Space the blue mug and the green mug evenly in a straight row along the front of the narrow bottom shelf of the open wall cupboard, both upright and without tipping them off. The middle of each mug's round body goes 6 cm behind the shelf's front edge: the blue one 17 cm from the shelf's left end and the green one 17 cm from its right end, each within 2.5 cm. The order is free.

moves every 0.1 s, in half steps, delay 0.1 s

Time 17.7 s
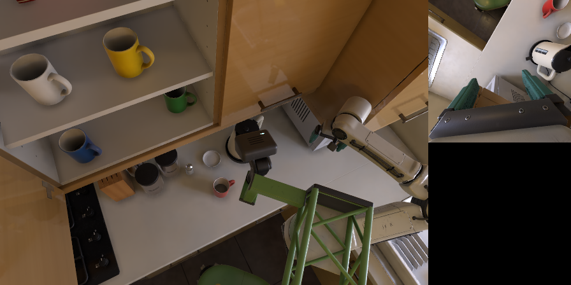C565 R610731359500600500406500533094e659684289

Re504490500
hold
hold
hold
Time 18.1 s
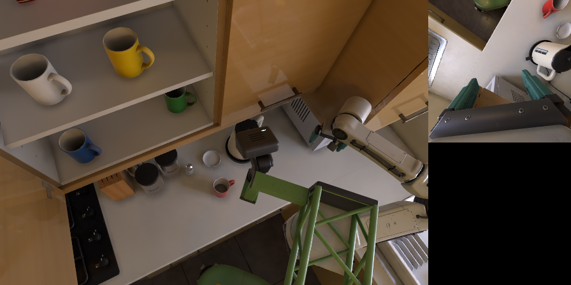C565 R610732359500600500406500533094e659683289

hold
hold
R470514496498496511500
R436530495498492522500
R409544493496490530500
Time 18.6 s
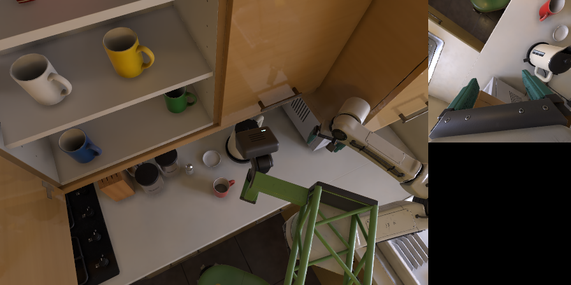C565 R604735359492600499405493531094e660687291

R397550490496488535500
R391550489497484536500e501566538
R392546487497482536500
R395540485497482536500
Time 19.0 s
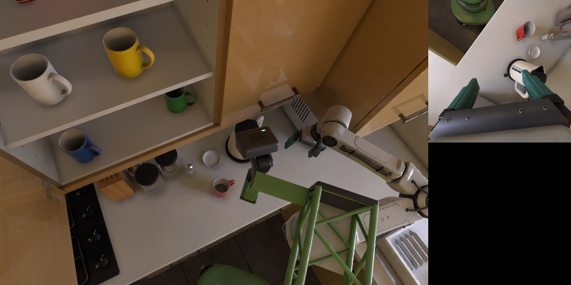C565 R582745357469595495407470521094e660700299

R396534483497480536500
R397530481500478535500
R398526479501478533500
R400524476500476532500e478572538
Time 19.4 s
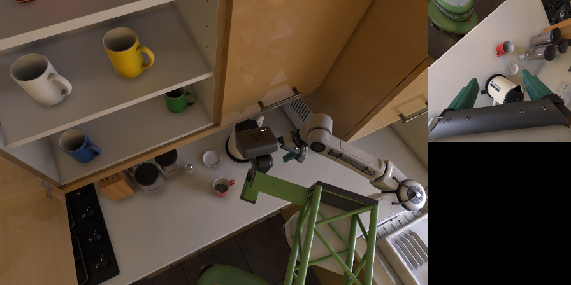C565 R560752353447584488415448508094e657717307

R402520472500474532500e468568542
R403518471501474531500e464570541
R405514467502474529500e459570541
R406512463502474529500e456566539
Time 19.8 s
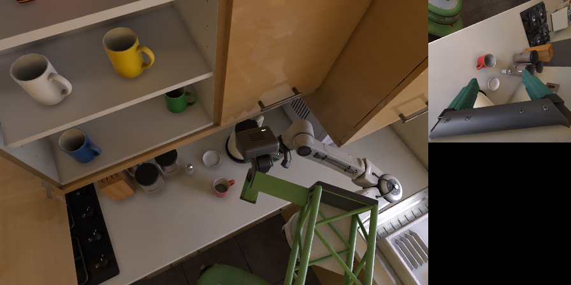C565 R540756347434571476428431492094e650732316

R405510460502472529500e452562541
R404508457502472529500
R404506455502472529500
R400504450503472527500
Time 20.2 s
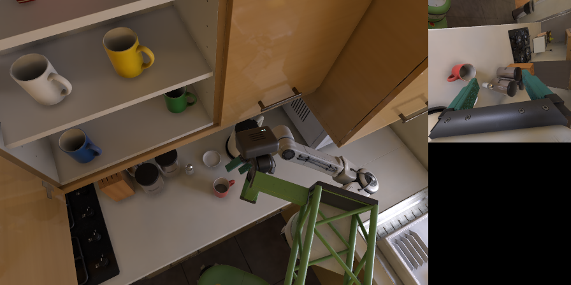C565 R520758338427557462447418479094e639745326

R397502446504474525500
R396500443504476525500
R398496444504478525500e417540542
R398494444506480522500
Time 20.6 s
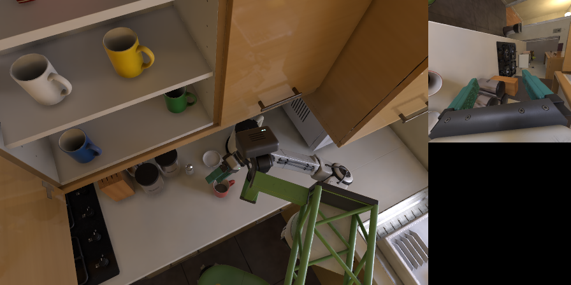C565 R498758327426544450468411469094e622755335

R398492444507482520500
R398490444508486521500
R399486447508490521500
R398482449510494522500
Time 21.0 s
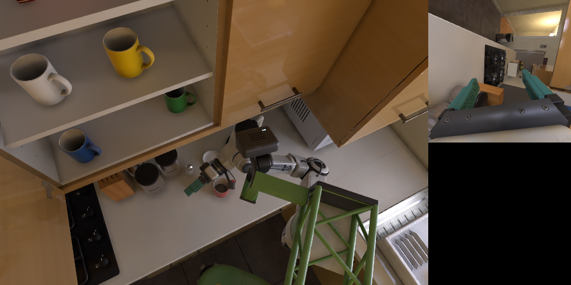C565 R476756316426536444485409461094e602761343

R397478451509496524500
R399470452510498527500e405518511
R400464453511502528500
R401456455510506529500
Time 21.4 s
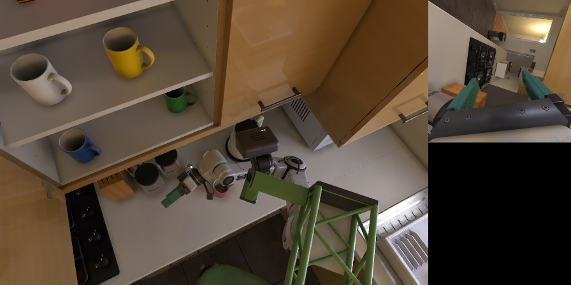C565 R455750305422527444503411454094e581765345

R401448455509508531500
R403440459507510535500
R409434462506512536500
R416428469505514538500
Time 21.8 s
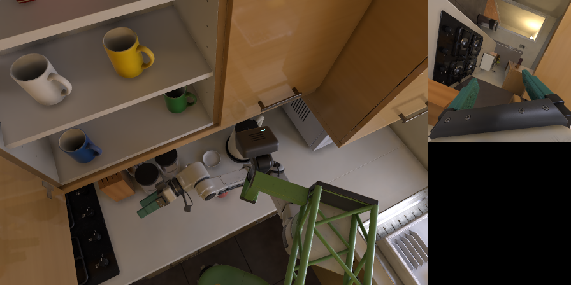C565 R435739296414511450520417448094e561771340

R423424473503516539500
R432422478500518539500
R441422481498520538500
R449424488499522537500
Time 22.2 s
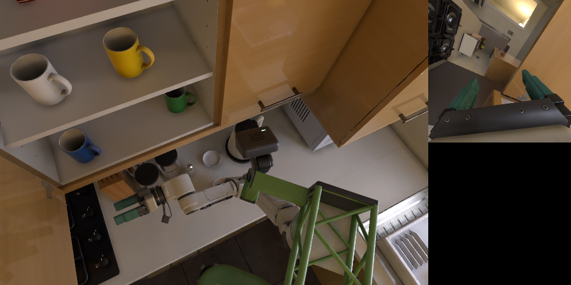C565 R420723290409488460535425444094e543778328

R455424494499522537500
R463426499498524534500
R470430503498526534500
R477436507500530532500
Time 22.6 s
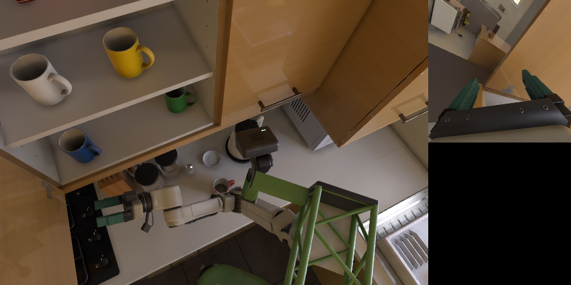C565 R412709289410465474543435437094e530782312

R479440511501532531500
R485446514501534526500
R488452516503534523500
R493458517505536519500
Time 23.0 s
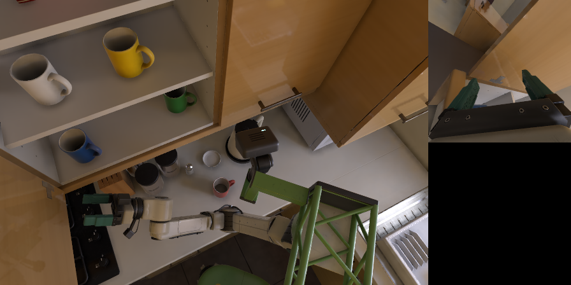C565 R408698290414449493539444427094e521784292

R494462518505540515500
R498468515506540510500
R501474514508540507500
R502478515508540502500
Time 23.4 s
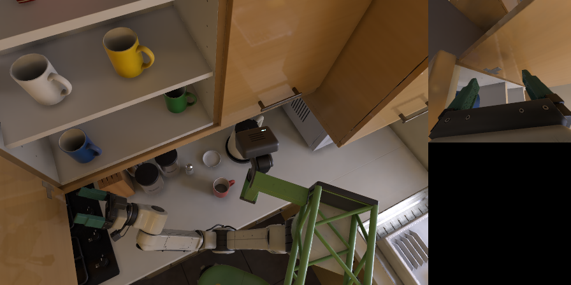C565 R407691293419442512522451415094e514782271

R502482513506540497500
R505484512505540491500
R506486510504540489500
R511488509504538486500e488468430
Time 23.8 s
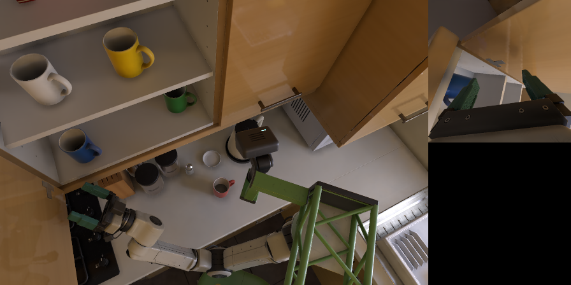C565 R408688295423445532494456411094e510775251

R512492507501536482500e492474451
R516490512501536479500e493476465
R518490508500532477500e490474466
R521490508498530476500
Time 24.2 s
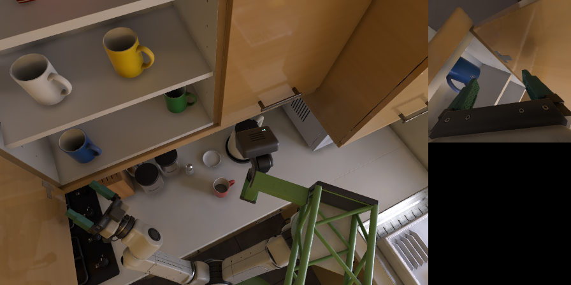C565 R411686296426456550466460415094e508770243

R524494507495530474500
R525492505494528471500
R525492505492524470500
R525492508489520468500
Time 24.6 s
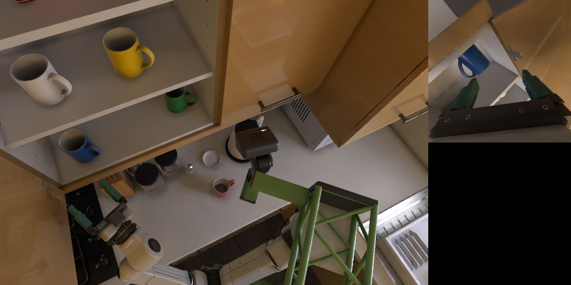C565 R416685298430473566443466425094e505764236

R525492508487518467500
R525494508488516465500e481438458
R524494510486514464500
R522494511486510464500
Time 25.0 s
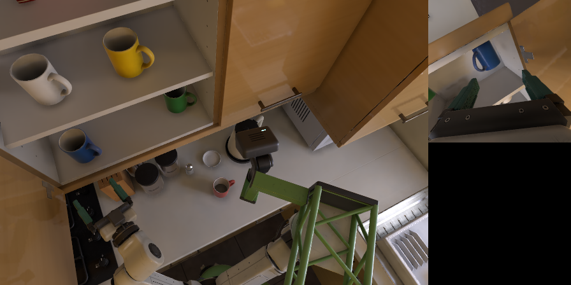C565 R421684300434497575427476436094e501751228

R522492513487508462500
R523492516487506462500
R522492518487504462500
R520492521488502465500e480428491
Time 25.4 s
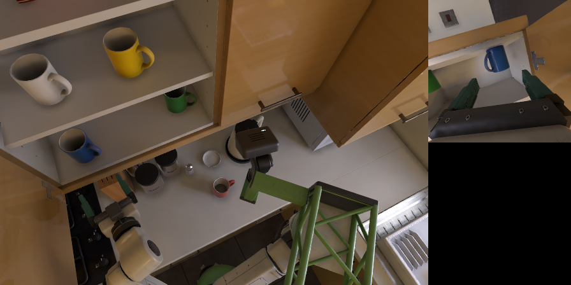C565 R426682303440521577420492441094e497737224

R518492520491500472500e485438494
R512496512494500483500
hold
hold
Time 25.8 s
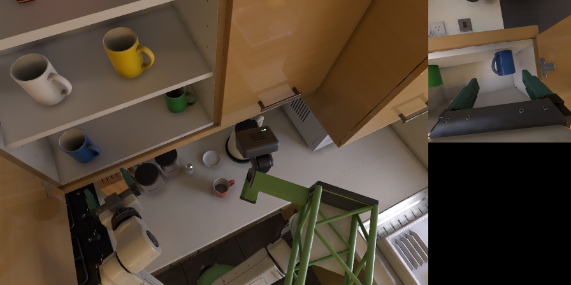C565 R428682305444533576419500441094e494728223

hold
R494498510500496500500
R487500522500488500500
R477502540500480500500
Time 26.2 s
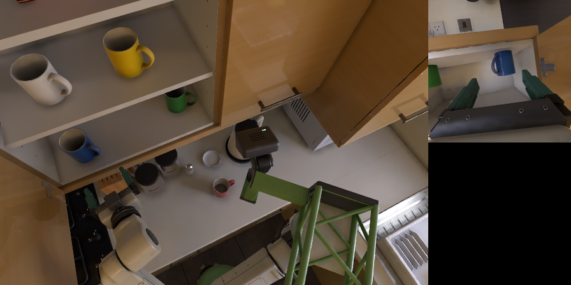C565 R427682308441533574422500438094e494727224

R470502547499474497500
R468502551499474497500
R471500545498476499500
R478500533497480501500e484472523
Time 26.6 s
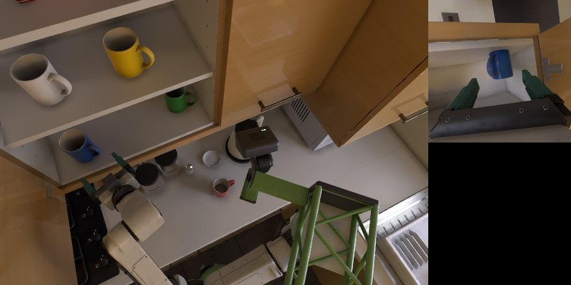C565 R421682318430534562434501425094e489722231

R485498521499486502500e490476513
R494498510500494500500
hold
hold
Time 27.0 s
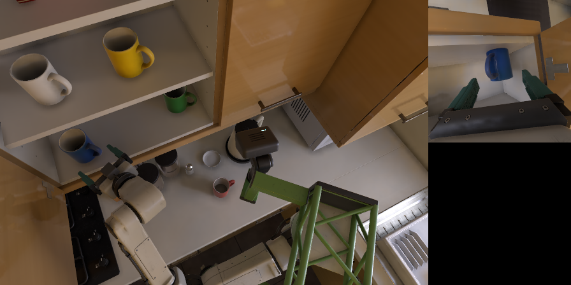C565 R419682321426534558439500421094e488719232

hold
R485502517498494499500
R469502533497488498500
R453504544498490496500
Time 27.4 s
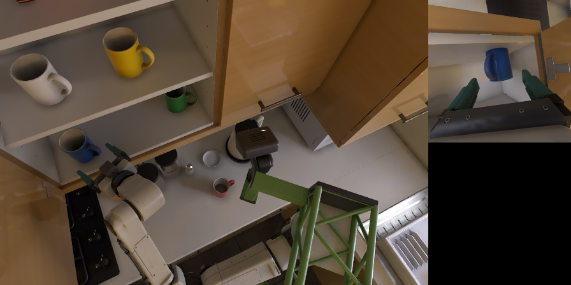C565 R416682324424535554442500419094e486716236

R444504544499494497500e479482551
R437506544e482482545
R440504543
R450504533
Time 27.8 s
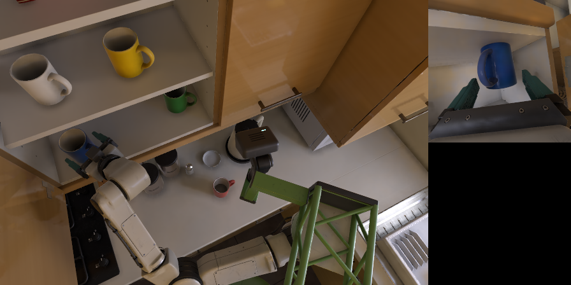C565 R403684333423537552444500417094e482712246

R464500525501500503460
R471502518501500503460
R476502514500500500460
R488500509
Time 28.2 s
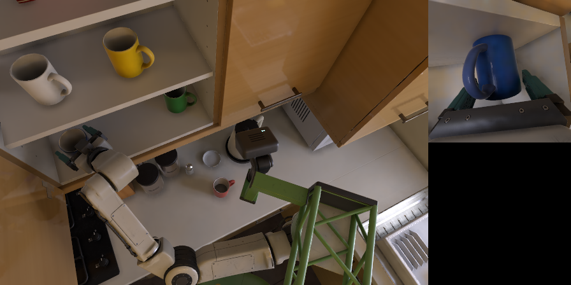C565 R396684338423536552444500417094e480711252

R496498502
R500498500502498501460
R500498500502500501490
R503498499500500500490
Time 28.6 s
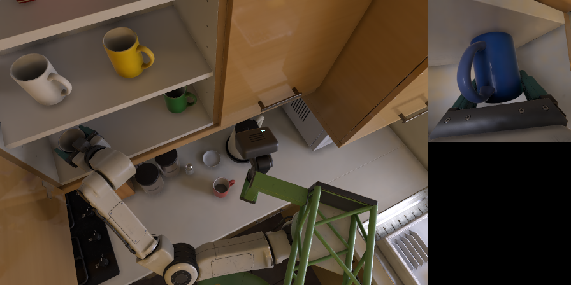C565 R396684338423536552444500417082e480711253

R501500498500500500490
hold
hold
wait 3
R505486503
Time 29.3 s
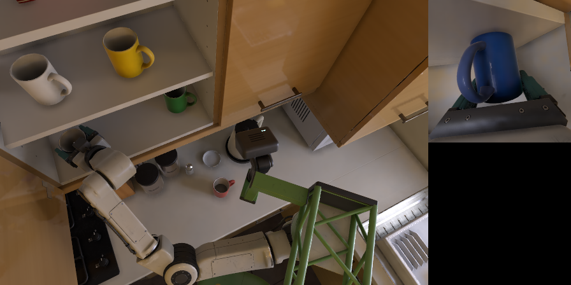C565 R396684338423536552444500417082e480711253

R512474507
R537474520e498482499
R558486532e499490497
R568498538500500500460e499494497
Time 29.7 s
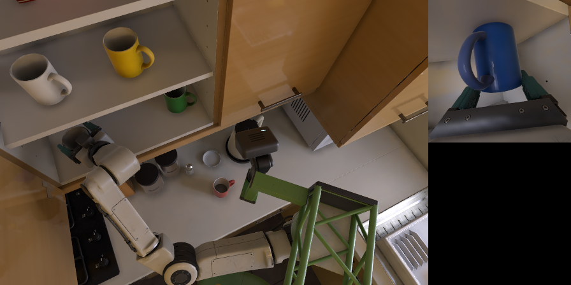C565 R402680342423536552444500417085e480709253

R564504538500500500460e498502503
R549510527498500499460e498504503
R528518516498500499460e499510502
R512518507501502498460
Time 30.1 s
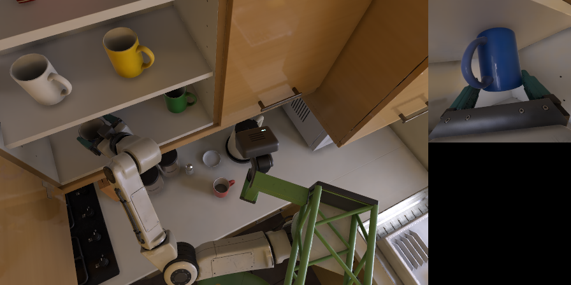C565 R413682347422536552444499417089e480709253

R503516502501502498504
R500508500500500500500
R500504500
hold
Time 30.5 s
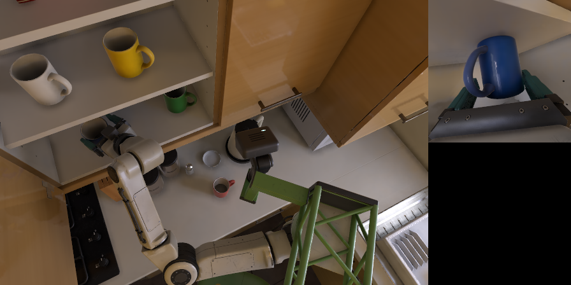C565 R413684348423536552444500417093e480711253

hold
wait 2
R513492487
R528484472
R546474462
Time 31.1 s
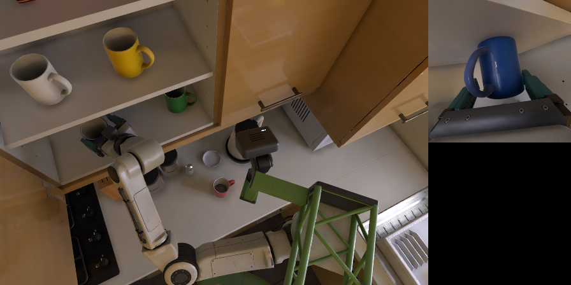C565 R415683346423536552444500417093e481711251

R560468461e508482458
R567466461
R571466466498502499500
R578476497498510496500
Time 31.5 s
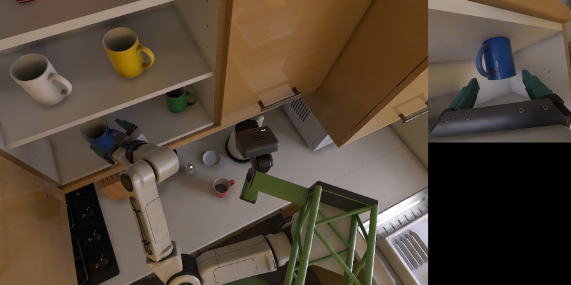C565 R427677338423536552444500417093e483708243

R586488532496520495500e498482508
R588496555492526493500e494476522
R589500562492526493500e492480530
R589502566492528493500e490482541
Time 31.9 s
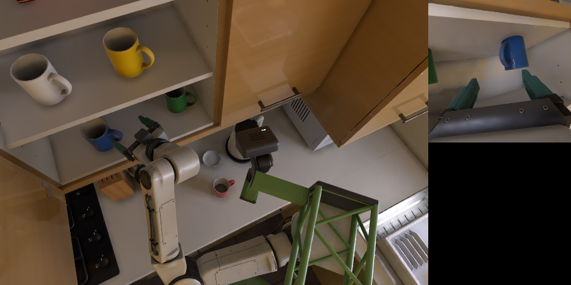C565 R445675344432541561433499426093e482704247

R589500566492528493500e490482545
R589500566492528493500e490482548
R590500565492528493500
R584502562492526493500
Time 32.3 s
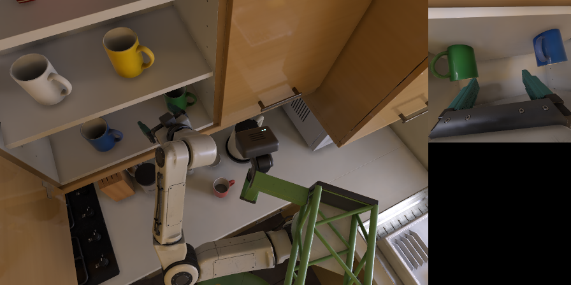C565 R464675358447547571420499440093e480700257

R577500555494524494500
R557502541496518495500
R539500528498512496500e499488525
R520498514
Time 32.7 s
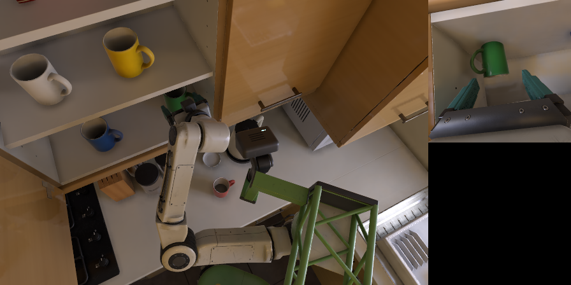C565 R478675368460552575412500453093e479698265

hold
hold
hold
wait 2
R493502508500494500500
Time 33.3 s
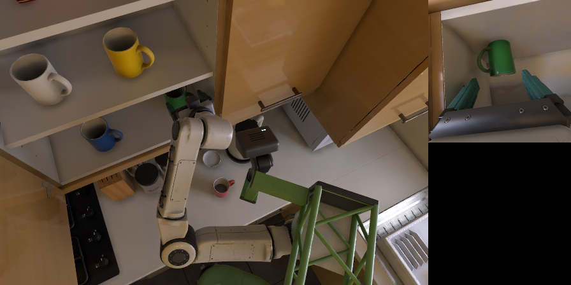C565 R479675369461552576411500454093e479697266

R487506518500486500500
R478508533500484500500
R469512544500486500500
R464520553
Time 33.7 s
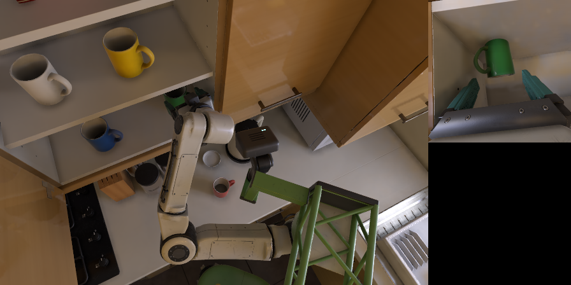C565 R476677374455552572415500447093e479695271

R464526553
R470526543e500510528
R478522533500498500460e500508516
R484518523500498500460e500506512
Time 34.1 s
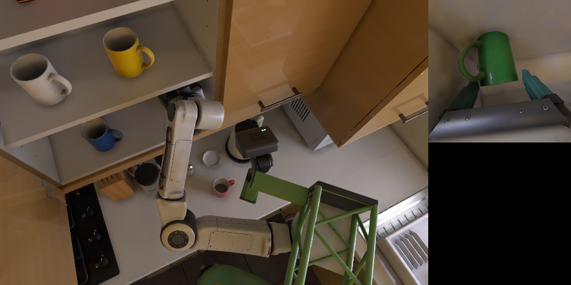C565 R469682384453553571416500445093e479698277

R488516521500500500460
R493508512
hold
R501498498500500500460
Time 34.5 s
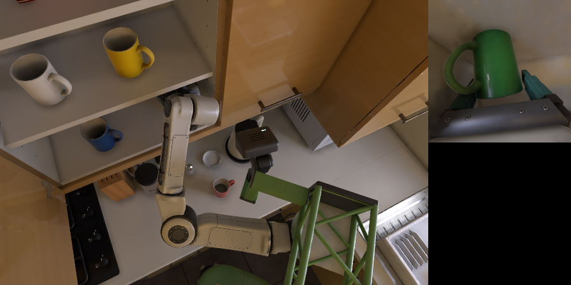C565 R467684388453553571417500445083e479699279

R501500498500500500490
R501500498500500500490
R501500498500500500490
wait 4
R495486492
R490474482
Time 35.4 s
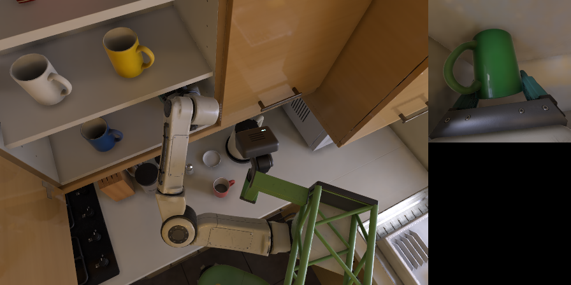C565 R467684388453553571417500445082e479698279

R476474458
R463486436
R454496424e498518436
R455500427e500520437
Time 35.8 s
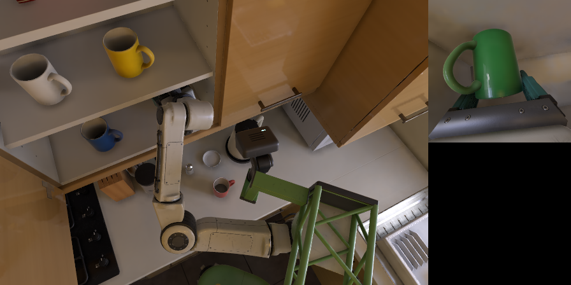C565 R461681378453553571417500445082e479700269

R465508445e502520450
R477514463
R491516483
R497514494500500500512
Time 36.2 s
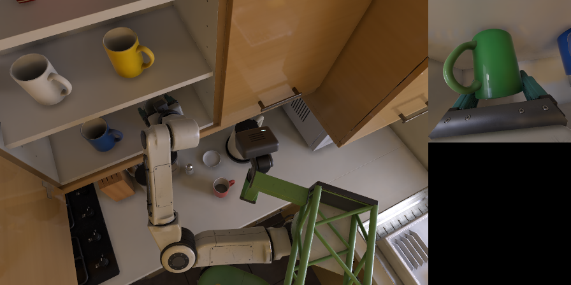C565 R454683368453553571417500445082e479704262

R500510500
hold
hold
hold
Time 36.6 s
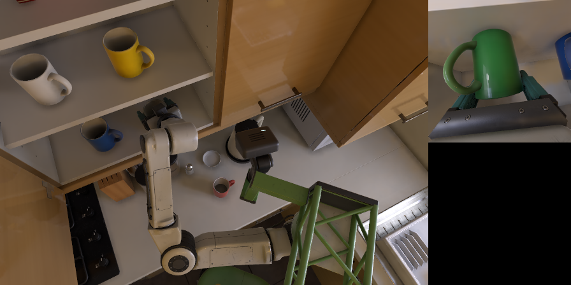C565 R454685368453553571417500445092e479705261

hold
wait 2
R511484486
R520466470
R528446456
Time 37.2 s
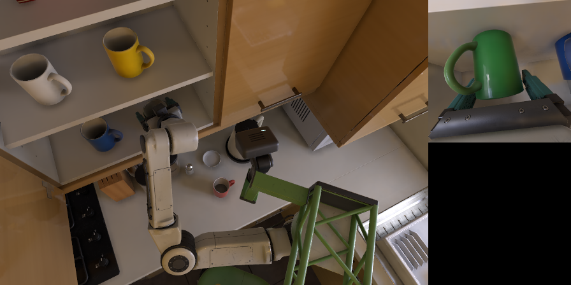C565 R456683366453553571417500445094e479704260

R533438448e507460472
R537434445e510454467
R537434445
R531446456
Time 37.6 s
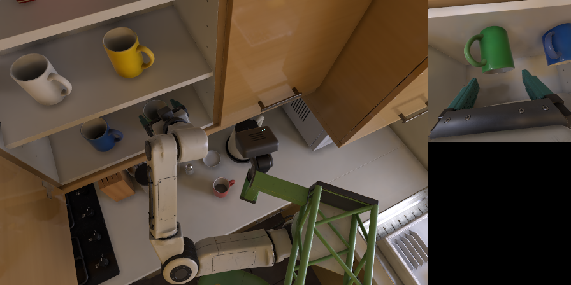C565 R462670355453553571417500445094e481695254

R523460465
R513478482
hold
R500500500
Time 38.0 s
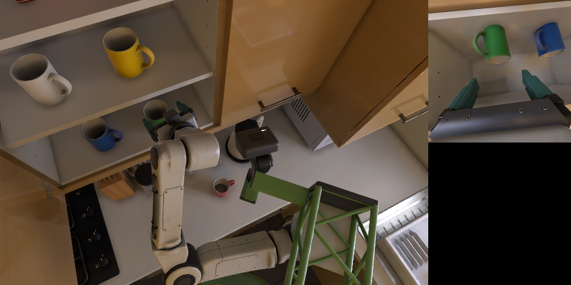C565 R467663349453553571417500445094e482692252

hold
hold
hold
hold
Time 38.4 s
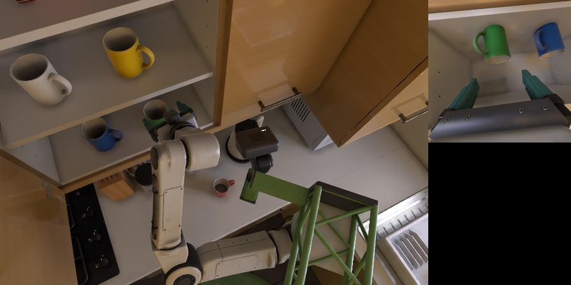C565 R466663349453553571417500445094e482692252

hold
hold
hold
hold
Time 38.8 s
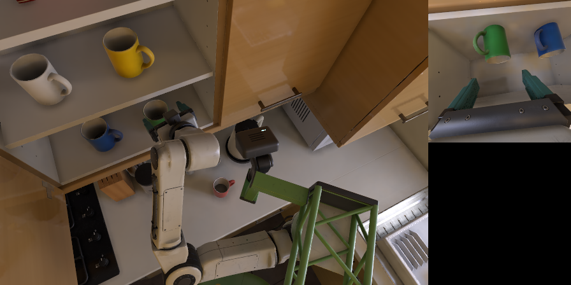C565 R466663349453553571417500445094e482692252

done
